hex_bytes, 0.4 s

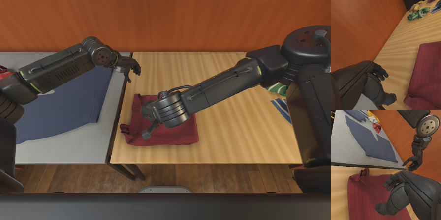R -52 441 248, 2 100 1, -64 0 77, 43, tips 12 12 104, 18 67 105, 3 67 106, -11 67 102, -23 69 92. L -142 433 470, 6 100 -1, -56 3 -83, 43, tips 12 -12 105, 18 -67 106, 3 -67 105, -10 -67 103, -23 -70 92. Base. Head 0 56. Camera 1370, 0 83 56, 100 0 0

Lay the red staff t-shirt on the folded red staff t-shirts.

7AA7D07EF8078217EA7598008008008008008008008008008008008008008008008237DC7E27E47B37F9766800800800800800800800800800800800800800800800800800800800800
